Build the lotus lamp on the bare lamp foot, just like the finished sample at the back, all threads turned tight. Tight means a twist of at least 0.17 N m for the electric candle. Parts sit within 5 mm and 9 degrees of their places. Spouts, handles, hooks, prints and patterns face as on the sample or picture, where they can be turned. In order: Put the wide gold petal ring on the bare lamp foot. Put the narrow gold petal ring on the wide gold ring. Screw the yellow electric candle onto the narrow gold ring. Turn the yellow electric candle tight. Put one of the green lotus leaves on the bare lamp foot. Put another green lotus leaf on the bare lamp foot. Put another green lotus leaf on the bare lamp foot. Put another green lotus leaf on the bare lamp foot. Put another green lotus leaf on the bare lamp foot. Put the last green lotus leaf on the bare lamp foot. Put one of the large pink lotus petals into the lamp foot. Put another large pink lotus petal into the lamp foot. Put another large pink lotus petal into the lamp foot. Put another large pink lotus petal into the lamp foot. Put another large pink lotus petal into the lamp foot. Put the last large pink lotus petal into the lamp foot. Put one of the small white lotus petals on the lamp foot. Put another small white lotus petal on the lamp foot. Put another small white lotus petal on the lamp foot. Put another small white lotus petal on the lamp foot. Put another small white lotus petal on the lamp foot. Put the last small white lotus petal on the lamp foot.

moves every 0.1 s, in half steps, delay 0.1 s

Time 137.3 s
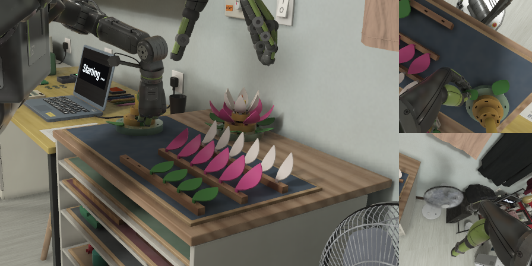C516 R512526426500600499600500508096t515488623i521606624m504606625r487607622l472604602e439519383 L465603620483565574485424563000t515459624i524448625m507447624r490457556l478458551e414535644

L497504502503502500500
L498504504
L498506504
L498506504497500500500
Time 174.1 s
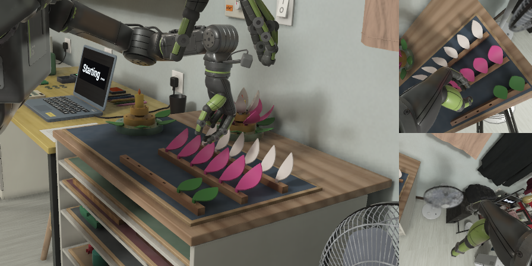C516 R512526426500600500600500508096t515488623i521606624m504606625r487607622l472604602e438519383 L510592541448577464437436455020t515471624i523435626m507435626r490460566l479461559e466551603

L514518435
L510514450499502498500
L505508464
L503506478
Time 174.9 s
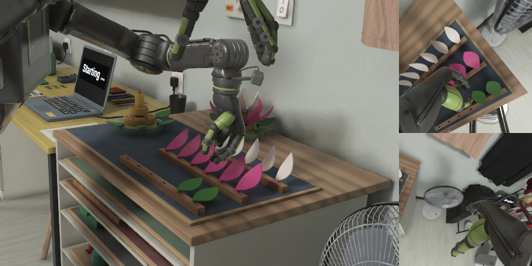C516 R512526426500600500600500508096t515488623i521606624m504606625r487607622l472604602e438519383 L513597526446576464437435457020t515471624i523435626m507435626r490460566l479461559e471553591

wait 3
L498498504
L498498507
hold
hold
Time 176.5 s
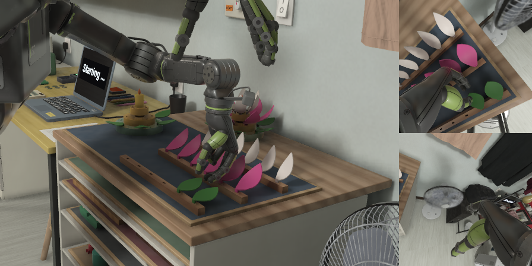C516 R512526426500600500600500508096t515488623i521606624m504606625r487607622l472604602e438519383 L509609525448578464436437456020t515471624i523435626m507435626r490460566l479461559e467558591

L483508490
L488504494
hold
hold
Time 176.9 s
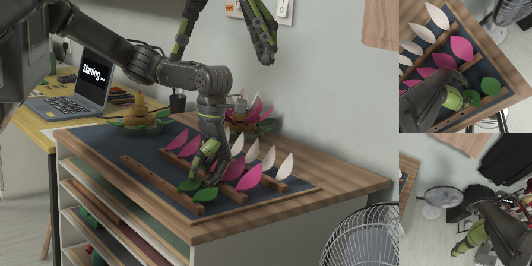C516 R511526426500600500600500508096t515488623i521606624m504606625r487607622l472604602e438519383 L506612523449578464436437456020t515471624i523435626m507436625r490460566l479461559e466560591

hold
L497498502498500501500t500495500i500505500m500506500
L497498502498500504500
L498498501496500505500t500495500i500506500m500506500
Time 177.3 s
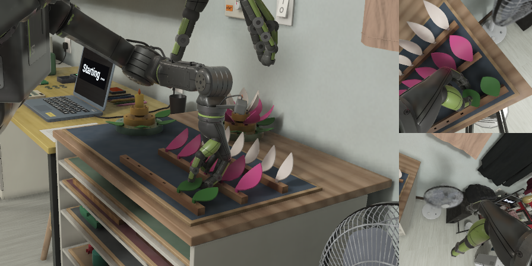C516 R512526426500600500600500508096t515488623i521606624m504606625r487607622l472604602e438519383 L506612523448577463436436456015t515468624i524438626m507439626r490460566l479461559e466560591

L500498500496500505500t500496500i500506500m500506500
L500500503495500506500t500496500i500506500m500506500
L500498503493500508500t500496500i500506500m500506500
L500498503493500508500t500495500i500505500m500504500
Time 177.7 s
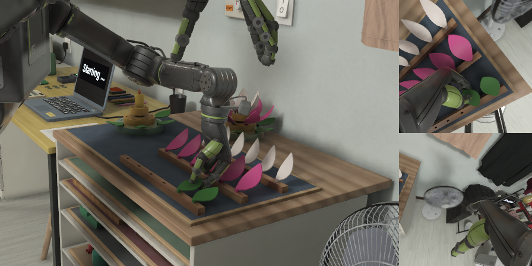C516 R512526426500600500600500508096t515488623i521606624m504606625r487607622l472604602e438519383 L506612523444573461440432459003t515464625i524445626m507446626r490460566l479461559e466560590

L498500501495500506500t500496498i500502498m499502498
L497500502496500505500t501491496i499504497m499504497r500500497l500499498
L497498502496500505500t501490496l501500497
L500494503496500505500t501488497i499506499m500507498r500500497l501500497
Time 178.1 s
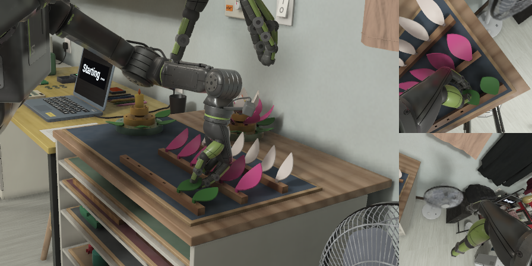C516 R512526426500600500600500508096t515488623i521606624m504606625r487607622l472604602e438519383 L505612522441569458443427461000t515462624i524448625m506448625r490460564l478461558e466561590

L501488504495500506500t501487496m500507497r500500497l501500498
L502472509491500512500t501486496i498507498m499507497r500500497l500500498
L499454518489498516500t501485494i498507497m499508496r500500497l500500498
L494440532493494510500t502483494i498508497r500500497l500499498
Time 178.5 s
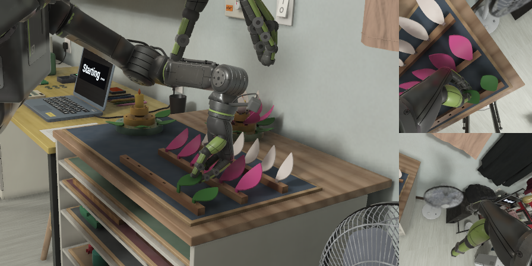C516 R512526426500600500600500508096t515488623i521606624m504606625r487607622l472604602e438519383 L506607523436562455449421465000t515461624i524449625m506449625r490460561l479461555e467560590

L490436543496492505500
L484450559500488500500m499508496r500499498l500499498
L478470574502484499500
L476484591503480498500
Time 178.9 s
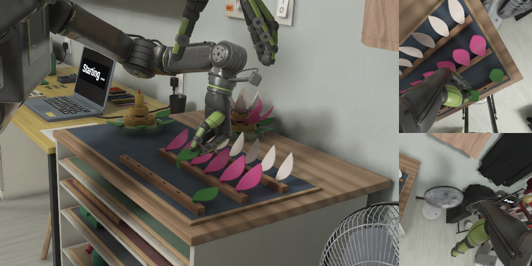C516 R512526426500600500600500508096t515488623i521606624m504606625r487607622l472604602e438518383 L504596534438559448454419463000t515461624i524449625m507449625r490459558l478459552e465557599

L474490605503478498500t502482493r500499498l500499499
L469494616503476498500e433486590
L467492622503474498500e424478589
L466490625503474498500r499499499e418474581
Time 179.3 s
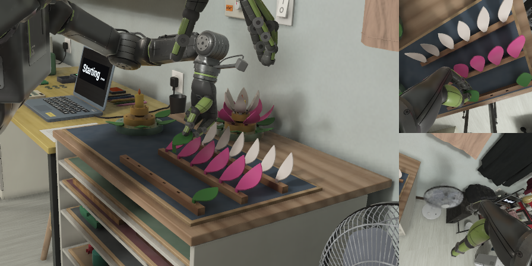C516 R512526426500600500600500508096t515488623i521606624m504606625r487607622l472604602e438519383 L498594558450562440460421453000t515461624i524449625m507449625r490458556l478458551e452555617

L466492625505474496500e415468574
L466492625505474496500
L468492624505472496500
L468492624504472499500
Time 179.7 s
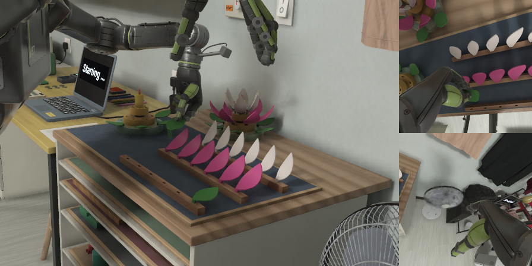C516 R511526426500600500600500508096t515488623i521606624m504606625r487607622l472604602e438519383 L492593585465565433469424443000t515461624i524449625m507449625r489458556l478458551e433548634

L468492624504474499500
L468490624506474498500
L468490621506472498500
L468492621507472500500
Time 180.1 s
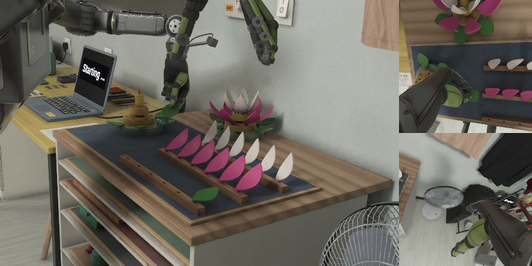C516 R511526426500600499600500508096t515488623i521606624m504606625r487607622l472604602e439519383 L486591613480568429481427435000t515461624i524449625m507449625r489458556l478458551e416537643

L467492622507474500500
L470490623506474498500
L468492621504472499500
L459498616506472501500
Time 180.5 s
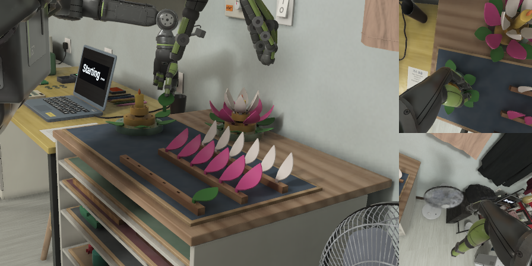C516 R512526426500600499600500508096t515488623i521606624m504606625r487607622l472604602e439519383 L479590644497571430497430429000t515461624i524449625m507449625r489458556l478458551e404525646

L449504606507474500500
L434514589506476501500
L424524572504478499500
L421528552504482499500
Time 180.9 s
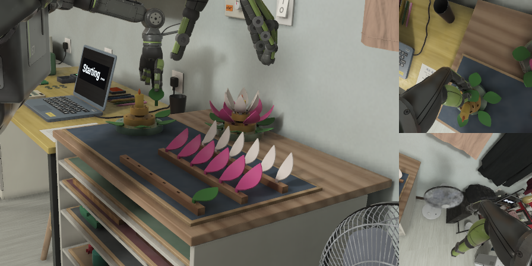C516 R512526426500600499600500508096t515488623i521606624m504606625r487607622l472604602e439519383 L468593663509574433509432427000t515461624i524449625m507449625r489458556l478458551e399519646

L424528539504486502500
L442526526503490500500
L460520517503494500500
L479512508
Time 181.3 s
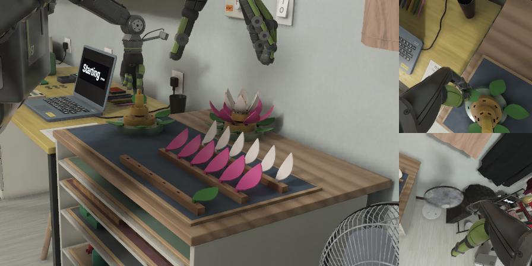C516 R511526426500600499600500508096t515488623i521606624m504606625r487607622l472604602e439519383 L454599672515575436516434427000t515461624i524449625m507449625r489458556l478458551e395510645

L492508503
hold
L499498498500498500500
hold
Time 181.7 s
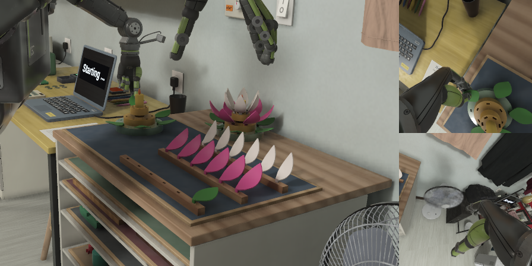C516 R511526426500600499600500508096t515488623i521606624m504606625r487607622l472604602e439519383 L452601673515576436517434426000t515461624i524449625m507449625r489458556l478458551e395510645

L499498498500500500500
hold
L500502500496500498500
L500506500493500498500
L500506500493502498500
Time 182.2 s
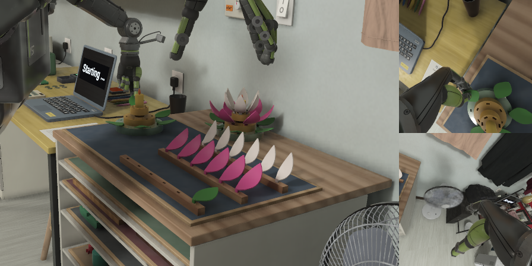C516 R511526426500600499600500508096t515488623i521606624m504606625r487607622l472604602e439519383 L452601673516575435517433427000t515461624i524449625m507449625r489458556l478458551e395510645

L498504501493502498500t503482493r500499500
hold
hold
hold
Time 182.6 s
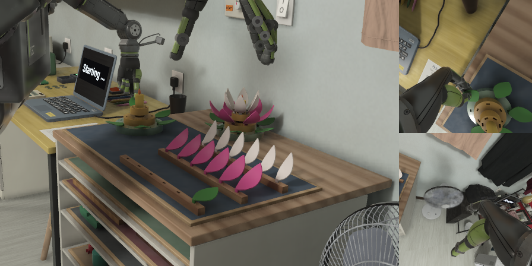C516 R511526426500600499600500508096t515488623i521606624m504606625r487607622l472604602e439519383 L452603673516571432515430430000t516461624i524449626m507449625r490457556l478458551e396513646

hold
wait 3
L499498496
L501498494
hold
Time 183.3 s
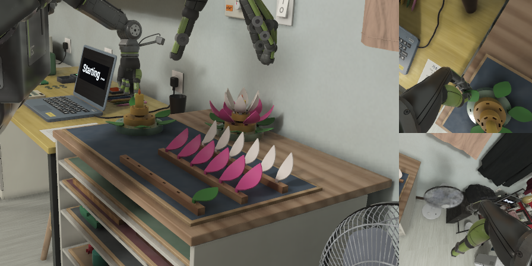C516 R511526426500600499600500508096t515488623i521606624m504606625r487607622l472604602e439519383 L452603673516571432515430430000t516461624i524449626m507449625r490457556l478458551e396512646

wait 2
L499500498
L499502496
L499504496
L500504497
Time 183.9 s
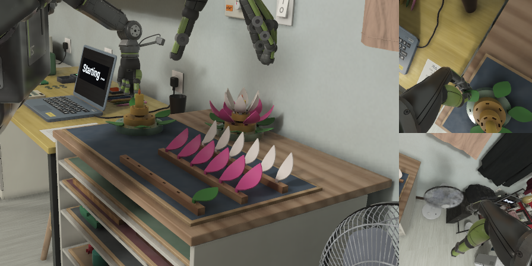C516 R511526426500600499600500508096t515488623i521606624m504606625r487607622l472604602e439519383 L453603672516571432515430430000t516461624i524449626m507449625r490457556l478458551e396513646

L499504496
L498506494
L496506495501500502500
L498506497
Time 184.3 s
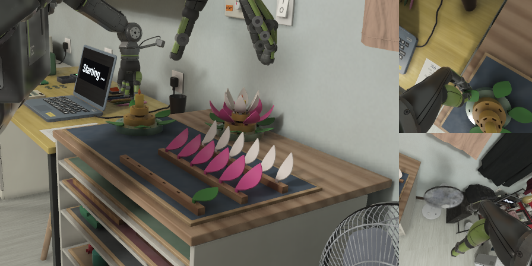C516 R511526426500600499600500508096t515488623i521606624m504606625r487607622l472604602e439519383 L453605671516572432515430430000t516461624i524449626m507449625r490457556l478458551e396513646

L499506498506500501500
L499506498508500501500
L499504498506500501500
hold
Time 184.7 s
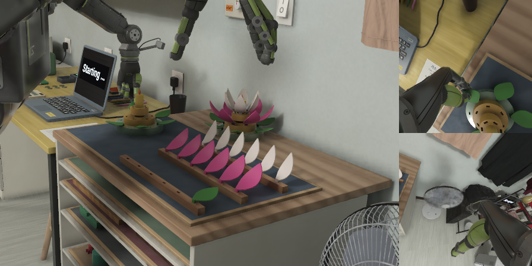C516 R511526426500600499600500508096t515488623i521606624m504606625r487607622l472604602e439519383 L452607672516574435516433428000t516461624i524449626m507449625r490457556l478458551e396513646

hold
L499500498501500502500
Lt503482493i497508496
hold
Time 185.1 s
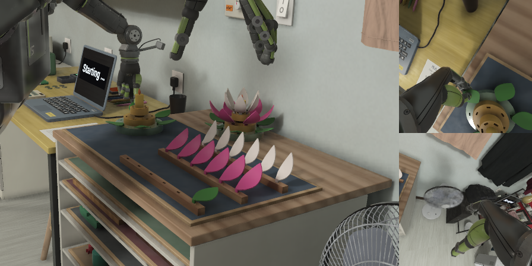C516 R511526426500600499600500508096t515488623i521606624m504606625r487607622l472604602e439519383 L452607672515575435517434427000t516461624i524449626m507449625r490457556l478458551e396513646

L499498496
hold
L499498498503500500500t504478491i497511496m498510495
L499500496515500504500t505467482i495517492m497516491
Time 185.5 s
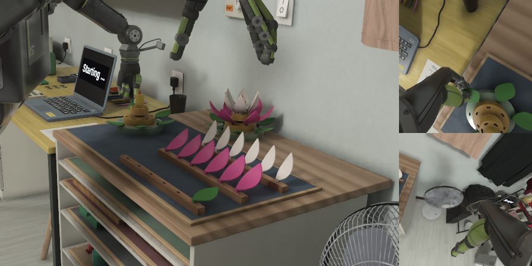C516 R511526426500600499600500508096t515488623i521606624m504606625r487607622l472604602e439519383 L452607672515575435517434427000t516461624i524448625m507449625r490457556l478458551e396513646

L502500493529500506500t506461477i494520490m497519488
L502498493529500506500i494521489
L502500496524500505500m497520487
L500504500519498506500
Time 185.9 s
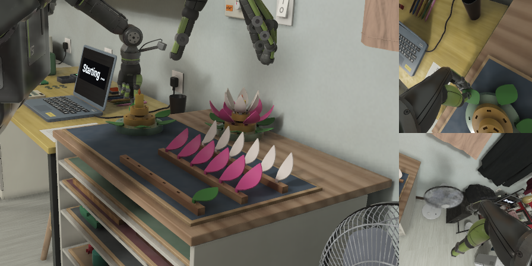C516 R511526426500600499600500508096t515488623i521606624m504606625r487607622l472604602e439519383 L453607671512585448519447417000t516459624i525449625m507449626r490457556l478458551e395509645

L498508501516498505500
L500510503512500503500
L500510503506500501500
L498512501
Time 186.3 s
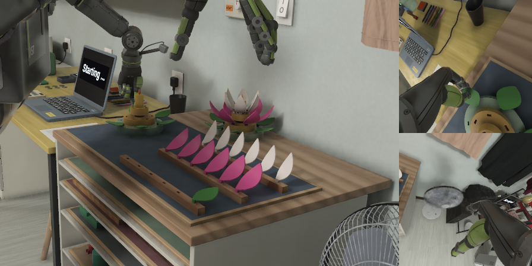C516 R511526426500600499600500508096t515488623i521606624m504606625r487607622l472604602e439519383 L453609672510590458521457412000t515459623i523448626m507448626r490457556l478458551e395509645

L498514501
L498514501
L498514501
hold
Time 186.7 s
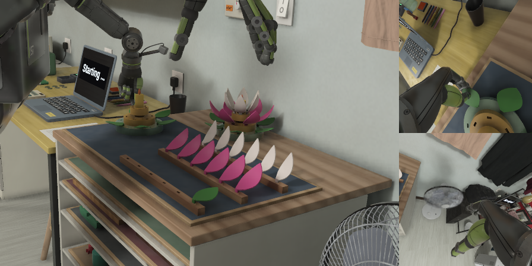C516 R511526426500600500600500508096t515488623i521606624m504606625r487607622l472604602e439519383 L453610672510590458520457412000t515458623i523447626m507448626r490457556l478458551e396510645

Lt507463479i495524488m497521486
hold
hold
L499508498t505471486i496519492m498517490
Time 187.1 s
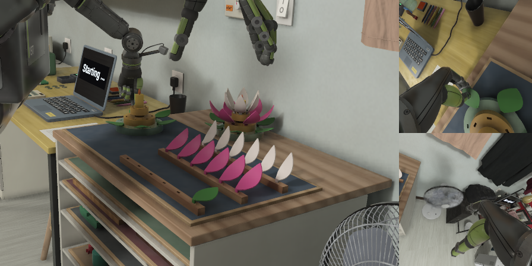C516 R511526426500600500600500508096t515488623i521606624m504606625r487607622l472604602e439519383 L453610672510590458521457412000t515459623i523446626m507448626r490457556l478458551e396510646

Lt502490496i499507497m499506497
L499504498t500501500i500500499m500499500
L499500498t500503500i501498499m501497499
Lt500505500i499497499m500496499
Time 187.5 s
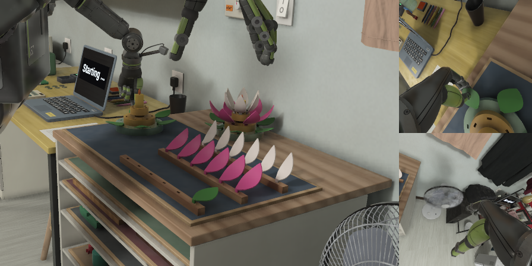C516 R511526426500600499600500508096t515488623i521606624m504606625r487607622l472604602e439519383 L453610672510590458521457412000t515459623i524444627m507446627r490457556l478458551e396510645

L498496501500500500500t500513501i500490499m500488498r500502503l501502502
L496492508494500499500t501515501m499488498r500501503l501502503
L494484515488500497500t501510501i500495500m500494499r500502507l501502506
L495466516478500494500t500501500m500500501r500500504
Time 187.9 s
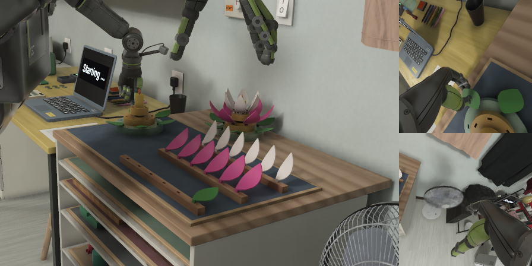C516 R511526426500600499600500508096t515488623i521606624m504606625r487607622l472604602e439519383 L453610673510590457521456413021t515471624i523435625m507435625r490458558l479460553e396510645

L500446513474502492500t500497500i500502500m500502501r500500504l500500502
L511432492481506494500m500502500r500500502l500500502
L522428466492510499500t500498500r500500502
L531444442497514500500
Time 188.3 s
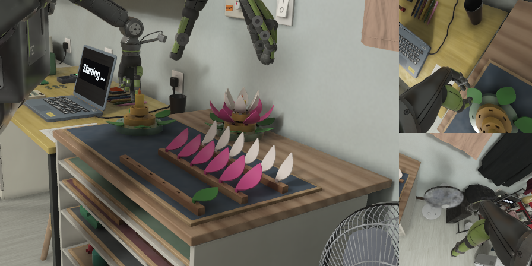C516 R511526426500600499600500508096t515488623i521606624m504606625r487607622l472604602e439519383 L453599675513581443517442420021t515472624i523435625m506435626r490459564l478461557e394508645

L539466428500516500500r500501501l500500501
L548486417498518501500r500501501
L553496408497522500500
L559500398497524500500r500500501
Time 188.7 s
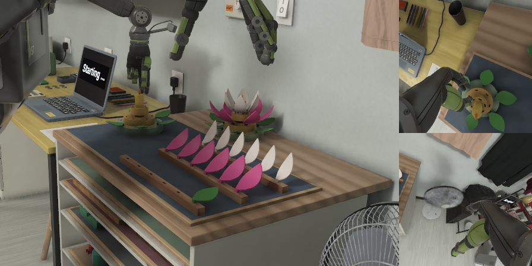C516 R511526426500600499600500508096t515488623i521606624m504606625r487607622l472604602e439519383 L462591659506581441508441420020t515471624i523436625m507436625r490460565l478461559e394505645

L561498394500524500500
L562498393500524500500
L562498393497524500500l501500500e548594501
L563498390497524500500e564594492
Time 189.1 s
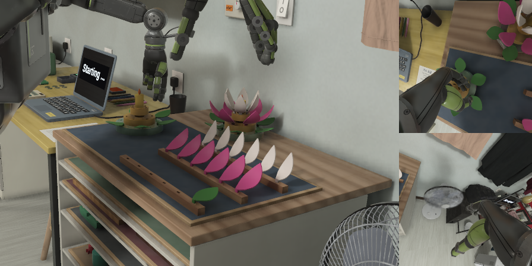C516 R511526426500600499600500508096t515488623i521606624m504606625r487607622l472604602e439519383 L476591633493580440491440421020t515471624i523436625m507436625r490460566l478461559e403525646

L564498392497524500500
L561500392497524500500
L561500392499524498500
L561498392500524500500
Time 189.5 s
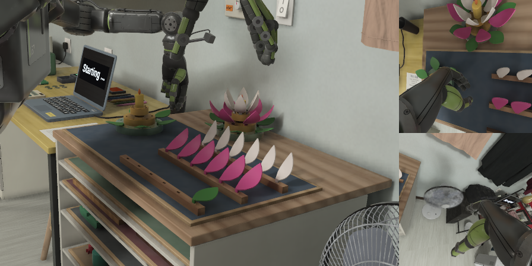C516 R512526426500600499600500508096t515488623i521606624m504606625r487607622l472604602e438519383 L489591612483579441478439424020t515471624i523436625m507436625r490460566l479461559e416539642

L561498392498524501500
L561498392497524500500
L561498392497524500500e596520435
L561498392498524501500e595498436
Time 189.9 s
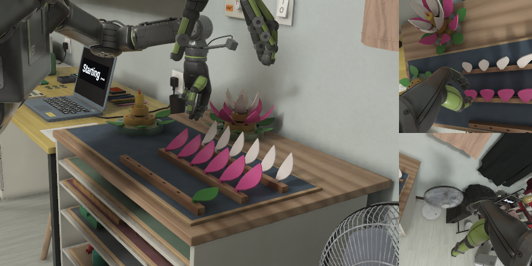C516 R512526426500600499600500508096t515488623i521606624m504606625r487607622l472604602e438519383 L502591588472578445465438430020t515471624i523436625m507436625r490460566l479461559e438551630

L562498393500524500500e592492429
L562498393499524498500
L561498392497524500500
L557500390497524500500
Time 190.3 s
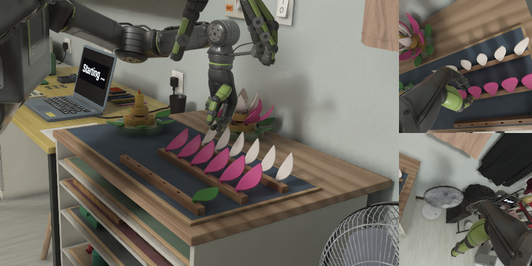C516 R512526426500600499600500508096t515488623i521606624m504606625r487607622l472604602e438519383 L516591564462578451453437438020t515471624i523436625m507436625r490460566l479461559e459551614

L547500390497522500500
L527504390499520498500
L506508391499520498500e535492416
L484510399500518500500e524484439
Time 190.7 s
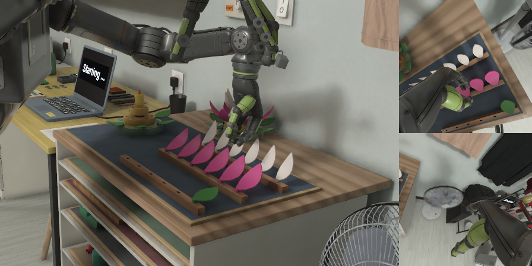C516 R512526426500600500600500508096t515488623i521606624m504606625r487607622l472604602e438519383 L526592539453577457443436448020t515471624i523436625m507436625r490460566l479461559e472549592

L474510412500514500500e516490451
L474510429499510498500e509500458
L480508447497508500500
L492508469
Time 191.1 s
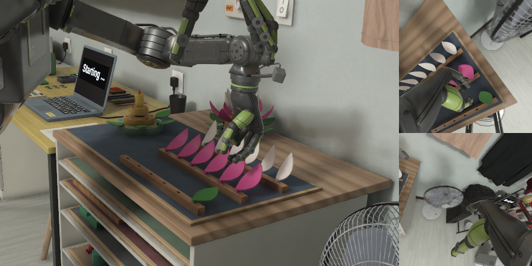C516 R511526426500600500600500508096t515488623i521606624m504606625r487607622l472604602e438519383 L521594517448577463437436456020t515471624i523436625m507436625r490460566l479461559e476547579

L499510486500502500500
L500508497
L498506501
hold
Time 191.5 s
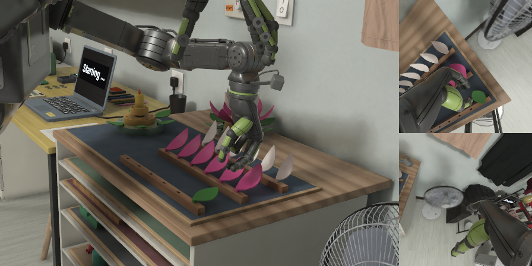C516 R512526426500600500600500508096t515488623i521606624m504606625r487607622l472604602e438519383 L521597514447577464436436457020t515471624i523436625m507436625r490460566l479461559e476548576

L497500502
hold
hold
hold
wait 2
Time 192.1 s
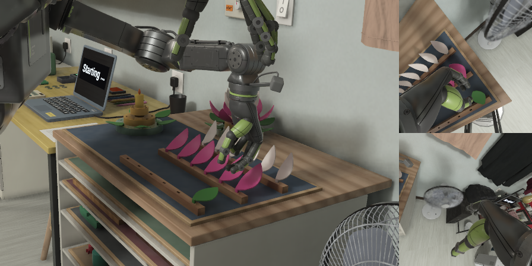C516 R512526426500600500600500508096t515488623i521606624m504606625r487607622l472604602e438519383 L521597514447577464436436457020t515471624i523436625m507436625r490460566l479461559e476548576

L496498505
hold
hold
hold
L496506501
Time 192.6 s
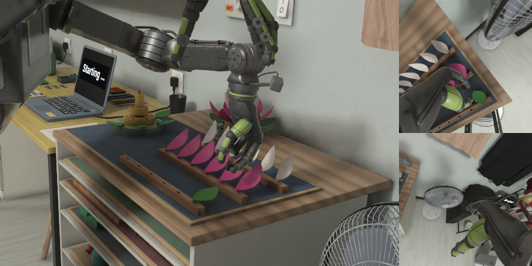C516 R512526426500600500600500508096t515488623i521606624m504606625r487607622l472604602e438519383 L521597514447577464436436457020t515471624i523436625m507436625r490460566l479461559e476548577

L493516500
L489532498
L488544497499498498500
L482544493
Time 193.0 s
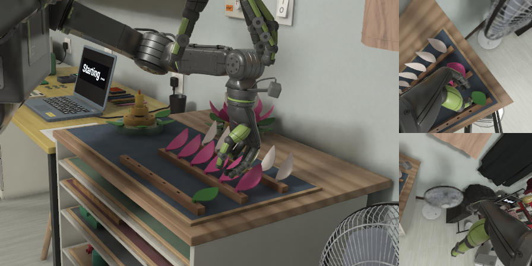C516 R512526426500600500600500508096t515488623i521606624m504606625r487607622l472604602e438519383 L520601514447577464436436457020t515471624i523436625m507436625r490460566l479461559e475550577

L478536491
L477526490
L479516488
L483508490
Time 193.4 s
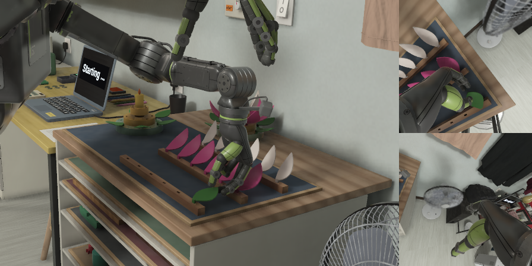C516 R512526426500600500600500508096t515488623i521606624m504606625r487607622l472604602e438519383 L516610512448577463436436457020t515471624i523436625m507436625r490460566l479461559e473556577

L488504494
hold
hold
hold
